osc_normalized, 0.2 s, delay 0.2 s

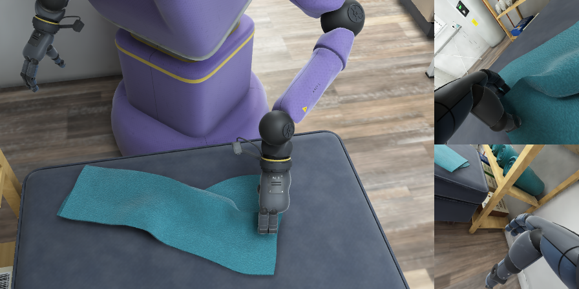R 422 -131 517, 0 0 -100, 100 0 0, 83, tips 17 -11 104, 26 92 107, 7 92 107. L 437 549 473, 1 1 -100, -81 -58 -2, 45, tips 16 -8 106, 26 -68 106, 7 -68 106. Camera 923 760 1341, -53 -36 -77, -57 82 0

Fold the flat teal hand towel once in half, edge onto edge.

[0.000, 0.000, 0.000, 0.000, 0.000, 0.000, -1.00, 0.000, 0.000, 0.000, 0.000, 0.000, 0.000, 0.000, 0.000, 0.000, 0.000, 0.000, 0.000, 0.000, 0.000, 0.000, 0.84, 0.002, -0.027, -0.004, 0.000, 0.024, -0.001, 0.000, 0.024, -0.001]
